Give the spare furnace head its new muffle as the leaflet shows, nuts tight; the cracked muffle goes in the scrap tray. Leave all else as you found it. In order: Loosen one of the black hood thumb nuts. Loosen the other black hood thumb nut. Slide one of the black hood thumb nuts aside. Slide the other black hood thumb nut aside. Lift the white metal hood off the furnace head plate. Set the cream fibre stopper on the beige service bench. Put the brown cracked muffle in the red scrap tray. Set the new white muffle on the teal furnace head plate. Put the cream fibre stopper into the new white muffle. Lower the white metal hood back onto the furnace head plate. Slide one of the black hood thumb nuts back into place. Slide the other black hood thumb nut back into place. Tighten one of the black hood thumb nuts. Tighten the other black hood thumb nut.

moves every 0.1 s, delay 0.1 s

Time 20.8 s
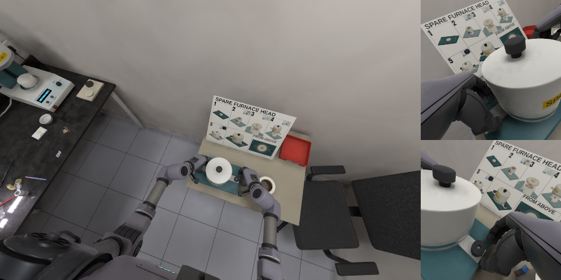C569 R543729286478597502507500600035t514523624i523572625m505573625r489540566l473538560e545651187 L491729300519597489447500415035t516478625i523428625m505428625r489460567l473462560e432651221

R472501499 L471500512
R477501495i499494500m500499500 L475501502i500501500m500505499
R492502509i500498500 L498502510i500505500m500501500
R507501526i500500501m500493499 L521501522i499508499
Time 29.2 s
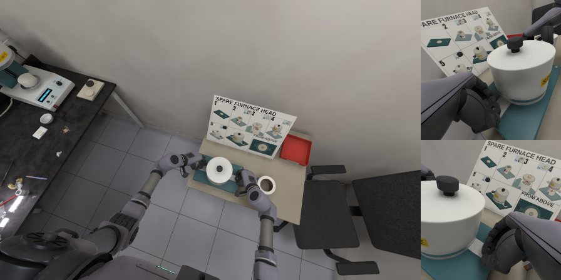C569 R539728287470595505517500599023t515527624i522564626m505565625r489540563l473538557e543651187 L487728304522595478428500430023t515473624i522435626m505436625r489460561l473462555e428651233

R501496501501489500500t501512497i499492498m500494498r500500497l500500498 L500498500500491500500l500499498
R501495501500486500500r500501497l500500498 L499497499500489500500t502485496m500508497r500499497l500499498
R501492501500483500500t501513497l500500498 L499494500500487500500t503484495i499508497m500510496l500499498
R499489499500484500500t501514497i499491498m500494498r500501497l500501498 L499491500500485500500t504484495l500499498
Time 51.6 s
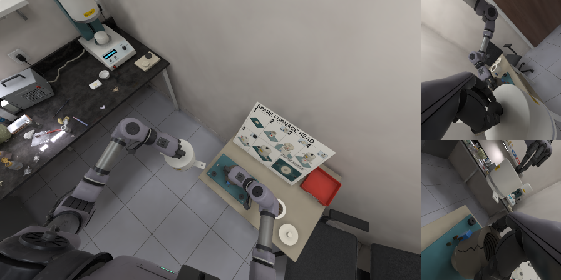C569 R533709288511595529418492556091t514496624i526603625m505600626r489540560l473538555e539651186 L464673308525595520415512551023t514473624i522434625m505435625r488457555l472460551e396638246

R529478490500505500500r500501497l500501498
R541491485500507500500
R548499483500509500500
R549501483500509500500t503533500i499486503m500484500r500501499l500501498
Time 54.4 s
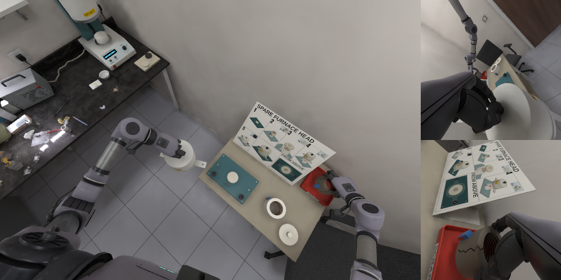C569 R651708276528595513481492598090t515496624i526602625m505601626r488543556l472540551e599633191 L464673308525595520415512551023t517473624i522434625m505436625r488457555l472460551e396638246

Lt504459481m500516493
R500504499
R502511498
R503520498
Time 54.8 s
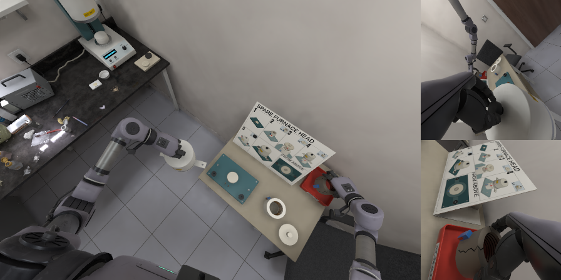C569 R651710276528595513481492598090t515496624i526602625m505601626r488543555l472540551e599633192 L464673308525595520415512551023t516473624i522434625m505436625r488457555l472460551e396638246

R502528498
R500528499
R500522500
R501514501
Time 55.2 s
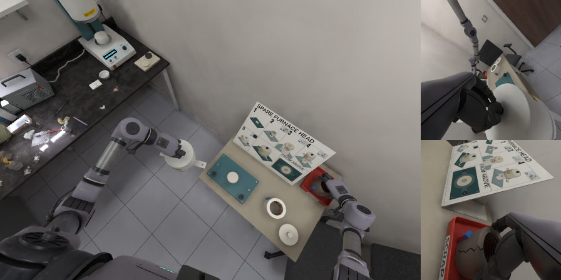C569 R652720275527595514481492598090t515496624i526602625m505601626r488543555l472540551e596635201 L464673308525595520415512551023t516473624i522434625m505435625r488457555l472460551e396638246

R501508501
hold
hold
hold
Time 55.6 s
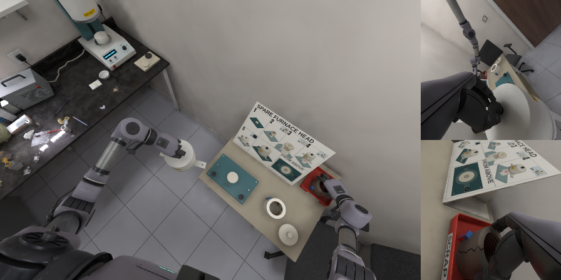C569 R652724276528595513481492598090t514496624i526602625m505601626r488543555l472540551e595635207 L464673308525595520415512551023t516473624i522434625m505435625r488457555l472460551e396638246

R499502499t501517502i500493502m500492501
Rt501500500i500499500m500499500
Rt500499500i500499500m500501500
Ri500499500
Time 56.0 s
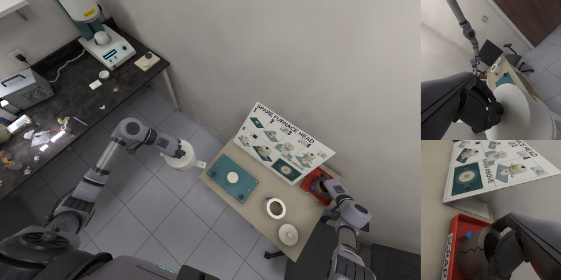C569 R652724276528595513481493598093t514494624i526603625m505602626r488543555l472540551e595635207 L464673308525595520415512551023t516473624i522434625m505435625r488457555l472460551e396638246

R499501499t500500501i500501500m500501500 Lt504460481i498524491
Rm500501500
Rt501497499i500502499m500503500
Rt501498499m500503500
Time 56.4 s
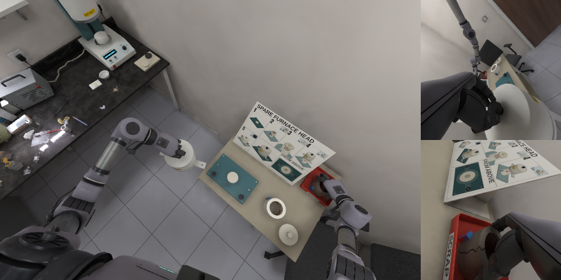C569 R652724275528595513481492598096t513491624i526606624m505604626r488543555l472540551e595635207 L464673308525595520415512551023t514473624i522434626m505435625r488457555l472460551e396638246

Rt501498499m500502500
Ri500501500
hold
Rt500501500i500503499
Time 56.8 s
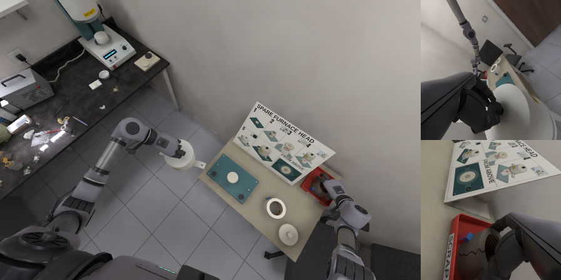C569 R652724275528595513481492598096t514489623i526604625m505606626r488543555l472540551e595635207 L464673308525595520415512551023t514473624i522434626m505435625r488457555l472460551e396638246

Rt500499500i500501500r500499503l500499503
Rr500499505l500499504
Rt501498500r500499506l500499504
Rr500499505l500499504
Rr500499505l500499504
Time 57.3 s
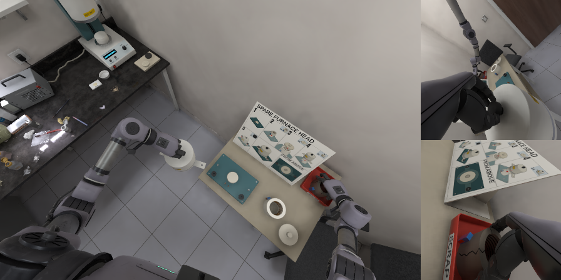C569 R652724275528595513481492598096t514488623i526604625m505606626r488542560l473539555e595635207 L464673308525595520415512551023t514473624i522434626m505435625r488457555l472460551e396638246

Rr500499503l500499503
Rr500499502
hold
R500494501
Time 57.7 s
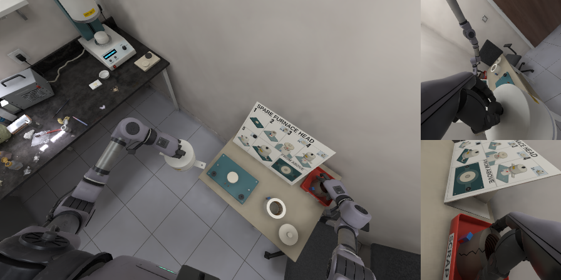C569 R652724275528595513481492598096t515487623i526604625m505606626r489540565l473538559e595635207 L464673308525595520415512551023t514473624i522434626m505435625r488457555l472460551e396638246

R500484501t500502501
R495477496t500501500
R487474489r500500501
R474479481500499500500l500500501
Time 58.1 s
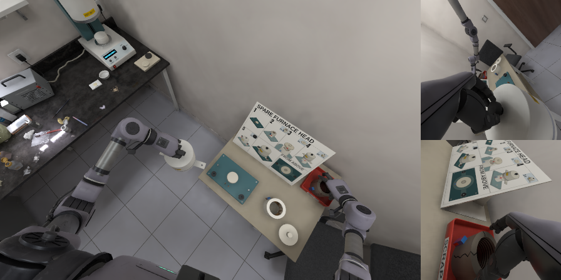C569 R651717274528595513481492598096t515489623i526604625m505606626r489540565l473538559e596635198 L464673308525595520415512551023t514473624i522434626m505435625r488457555l472460551e396638246

R462490474501498501500t500499500
R456498471501497501500
R453500471500497501500
R452500474500497500500
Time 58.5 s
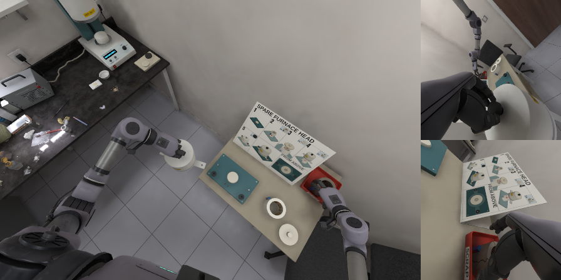C569 R634712263528595514478492597096t515487623i526604625m505606626r489540566l473538560e594634174 L464673308525595520415512551023t514473624i522434626m505435625r488457555l472460551e396638246

R451501477500497500500
R451501481500496501500
R449501485500495501500
R448501488500495501500
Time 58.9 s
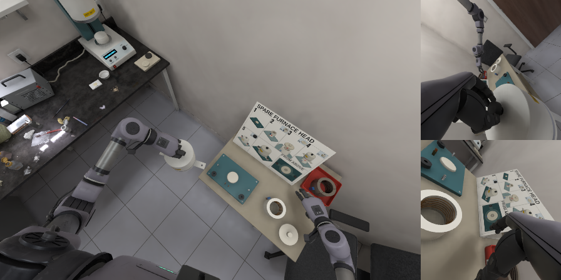C569 R612712253527595515473492596096t515488623i526604625m505606626r489540566l473538560e589630158 L464673308525595520415512551023t514473624i522434626m505435625r488457555l472460551e396638246

R448501491500495501500
R452501492500496501500
R462501494500497501500
R474500496500497501500
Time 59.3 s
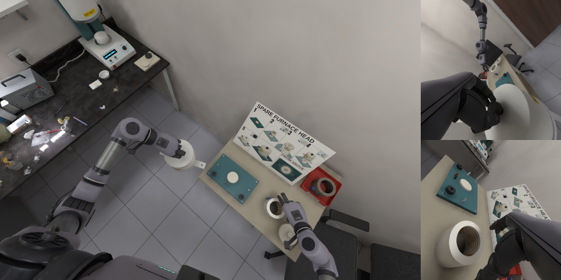C569 R591713249526595517467492594096t515488623i526604625m505606626r489540566l473538560e580631150 L464673308525595520415512551023t514473624i522434626m505435625r488457555l472460551e396638246

R487500498
R496500500
hold
hold
hold
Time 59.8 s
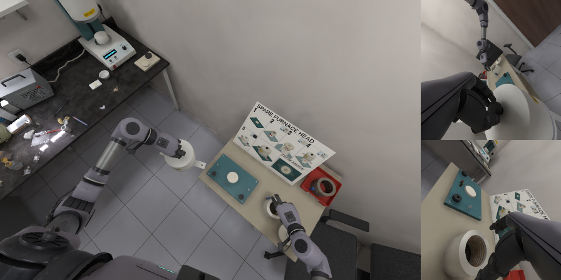C569 R586713248525595518465492593096t515488623i526604625m505606626r489540566l473538560e576631148 L464673308525595520415512551023t514473624i522434626m505435625r488457555l472460551e396638246

R497505501
R494512501500499500500
R495517500 Lt507460481m500518491
R498520500
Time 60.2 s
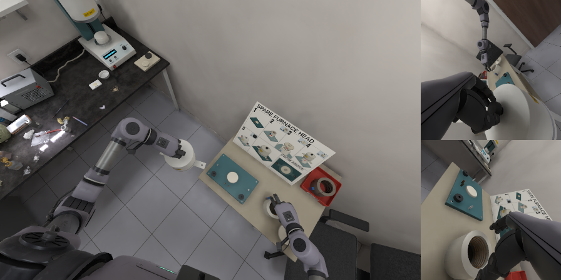C569 R584715248525595518465492593096t515488623i526604625m505606626r489540566l473538560e573633149 L464673308525595520415512551023t514473624i522434626m505435625r488457555l472460551e396638246

R500520500
R500517500
R500511500
R500505500
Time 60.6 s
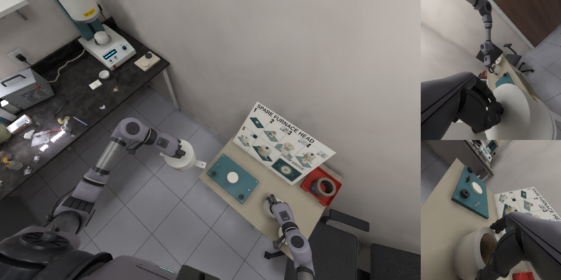C569 R584723248525595518464492593096t515488623i526604625m505606626r489540566l473538560e567638153 L464673308525595520415512551023t515473624i522434626m505435625r488457555l472460551e396638246

hold
Ri500501500
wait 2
Rt500502501m500499500
Rt500505501m500496499
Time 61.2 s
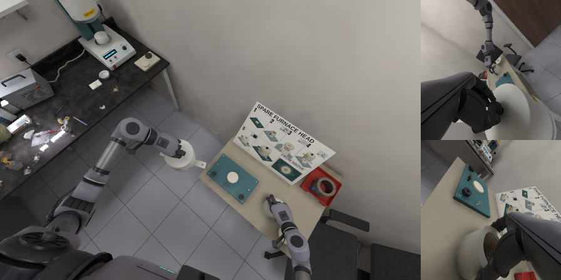C569 R584725248525595518464492593096t515488623i526606624m505606626r489540566l473538560e566638153 L464673308525595520415512551023t515473624i522434626m505436625r488457555l472460551e396638246

hold
Rt500505501m500495500 Lt504460481m500517492
Rt500502500m500494500
hold
Rt500508502i499494502m500497501
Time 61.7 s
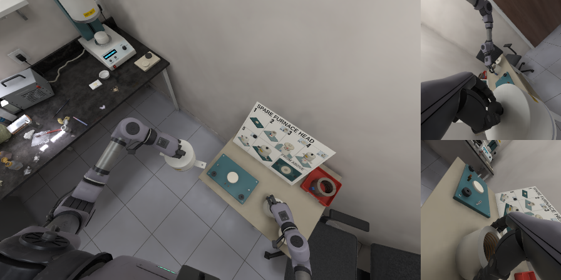C569 R584725248525595518464492593096t515492624i526606624m505601625r489540566l473538560e566638153 L464673308525595520415512551023t515473624i522434626m505435625r488457555l472460551e396638246

Rt500520503i499488503m500493501r500500498l500500498
Rt500532503i499484504m500487501r500500497
Rt501533501i499484503m500484499l500500497
Rm500484500r500500497
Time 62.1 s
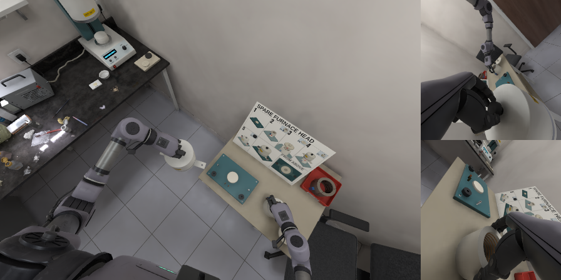C569 R584725248525595518464492593091t515495625i526602625m505600625r489540564l473538558e566638153 L464673308525595520415512551023t514473624i522434626m505435625r488457555l472460551e396638246

R500496500500497500500i499485503m500483500r500500497l500500498
R500490500500492500500t503531501l500500498
R501483500500487499500i499487503r500500497l500500498
R501478500500484500500
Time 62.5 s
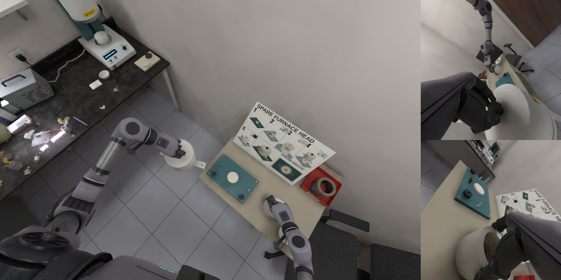C569 R584723248524595519459492591090t514496625i526601625m505600625r489540561l473538556e568637153 L464673308525595520415512551023t514473624i522434626m505435625r488457555l472460551e396638246

R500477500500483500500i499486503r500501497l500501498
R499478501500482500500
R495483505500481500500
R491487508500481500500r500501499l500501498
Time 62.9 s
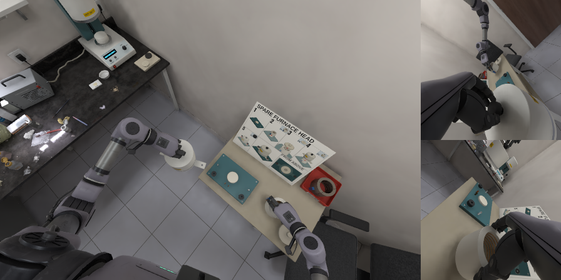C569 R583714248519595525438492578090t515496625i526602625m505600625r488541558l473539553e577633151 L464673308525595520415512551023t514473624i522434626m505435625r488457555l472460551e396638246

R487493511500482501500
R485497514500482501500
R482499515500481500500i499486503r500501499l500501499
R482499515500482500500
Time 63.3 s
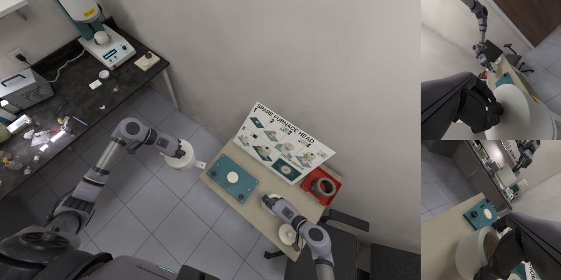C569 R578710253511595529418492557090t515496625i526602625m505600625r488542557l472540551e579636157 L464673308525595520415512551023t514473624i522434626m505435625r488457555l472460551e396638246

R482499516500482501500
R482500516500482501500
R482500515499482500500
R482500515499482500500
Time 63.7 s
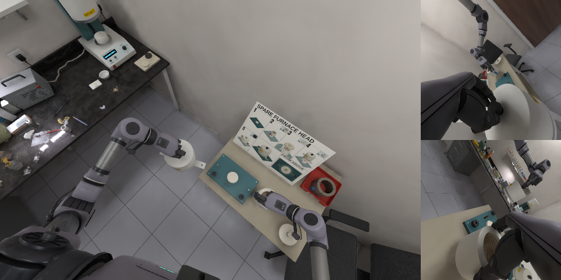C569 R570710260502595532406492532090t515496625i526602625m505600625r488543556l472540551e576642168 L464673308525595520415512551023t514473624i522434626m505435625r488457555l472460551e396638246

R482499516500482500500
R482499516500482500500
R482500516500481501500
R482500516499482501500
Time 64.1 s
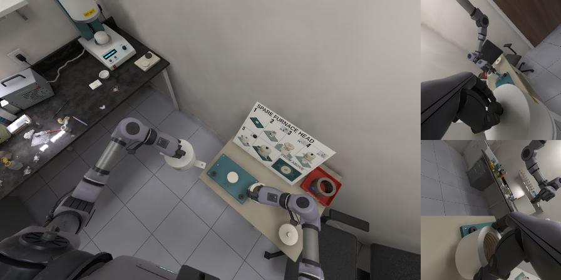C569 R562710265495595531401493508090t515496625i526602625m505600625r488543556l472540551e571646181 L464673308525595520415512551023t514473624i522434626m505435625r488457555l472460551e396638246

R481499516499482500500
R482499516500482500500 Lt507460482
R482500516500482500500
R482500516500482500500
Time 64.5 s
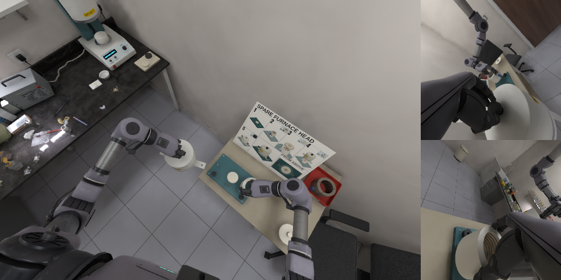C569 R554710272487595528402492480090t515496625i526602625m505600625r488543556l472540551e566649195 L464673308525595520415512551023t514473624i522434626m505435625r488457555l472460551e396638246

R481499516500482500500
R482499516499482500500
R482499517499482500500
R482499517500482500500
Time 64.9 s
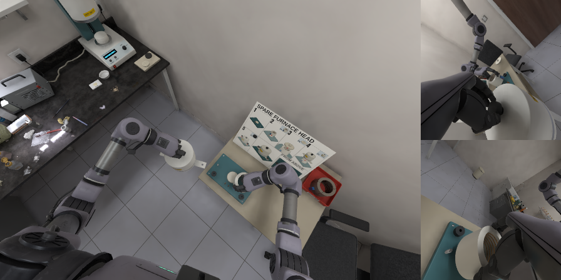C569 R545711279479595523412492453090t515496625i526602625m505600625r488543556l472540551e560649210 L464673308525595520415512551023t515473624i522434626m505435625r488457555l472460551e396638246

R482500516500482500500
R483501515500483500500
R486506512500486500500
R490511508500491500500
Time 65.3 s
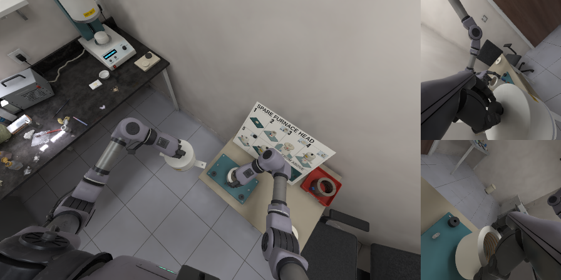C569 R536711286473595516431492429090t515496625i526602625m505600625r488543556l472540551e555646225 L464673308525595520415512551023t516473624i522434626m505435625r488457555l472460551e396638246

R496509504500496500500 Lt505460481
R499504502
hold
R500500500
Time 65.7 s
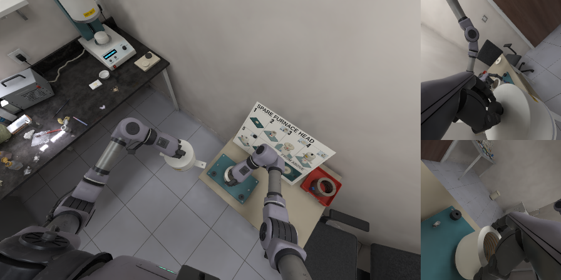C569 R533715288471595513437492423090t515496625i526602625m505600625r488543556l472540551e554643231 L464673308525595520415512551023t515473624i522434626m505435625r488457555l472460551e396638246

hold
hold
R502504501500500499500
R502508501
R502509501
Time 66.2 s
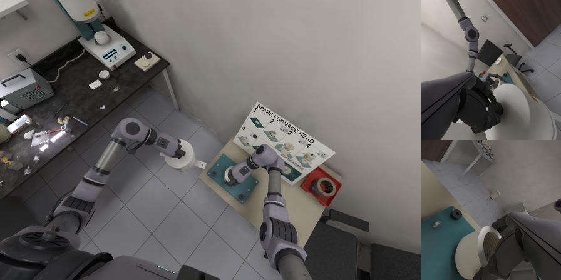C569 R533716288472595513437492423090t515496625i526602625m505600625r488543556l472540551e554643231 L464673308525595520415512551023t515473624i522434626m505435625r488457555l472460551e396638246

R501508501
R500508500
R500507500
R500505501
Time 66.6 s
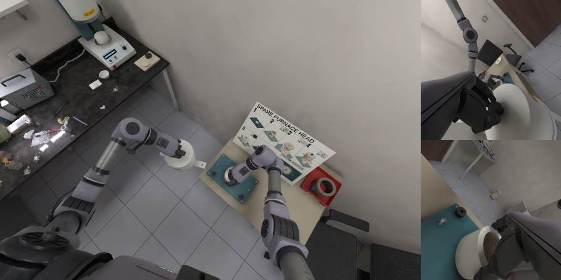C569 R534720288472595513437492423090t515496625i526602625m505600625r488543556l472540551e555642233 L464673308525595520415512551023t515473624i522434626m505435625r488457555l472460551e396638246

R500503501
hold
hold
R500502500t501524501i500490502m499487500
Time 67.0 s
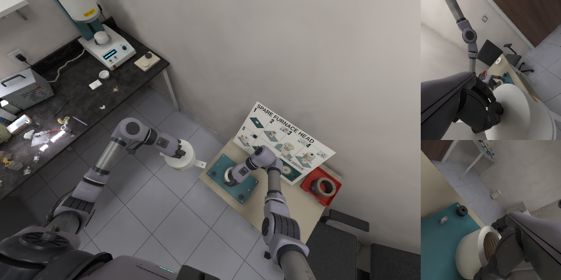C569 R534721288472595513437492423090t515496625i526602625m505600625r488543556l472540551e555641234 L464673308525595520415512551023t515473624i522434626m505435625r488457555l472460551e396638246

Rt500508501i500497501m500496500 Lt504460482
Rt500499500i500500501m500501500
R500500500i500501500
R500492500t500499500
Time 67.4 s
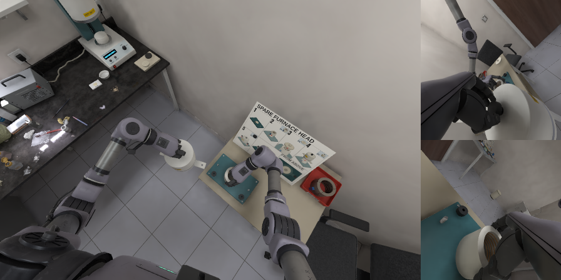C569 R534721288472595513437492423093t515495624i526605625m505601625r488543556l472540551e555641234 L464673308525595520415512551023t514473624i522434626m505435625r488457555l472460551e396638246

R500483500i500499500m500501500
R499477500t500498500i500501500m500503500
R499477500t500495499m500505500r500499503l500499502
R500484500r500499505l500499504
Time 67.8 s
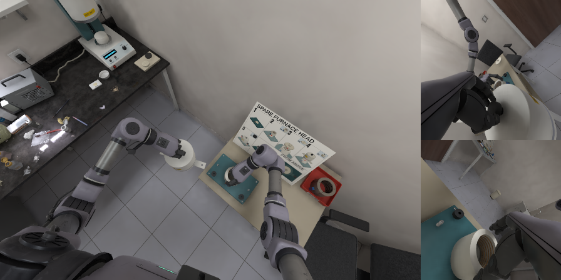C569 R534715288472595513437493423094t515493624i526602625m505602625r488543556l472540551e554643231 L464673308525595520415512551023t514473624i522434626m505435625r488457555l472460551e396638246

R500494500r500499505l500499504
R500498501499500500500i500501500r500499506l500499505
Rr500499505l500499504
Rr500499504l500499504
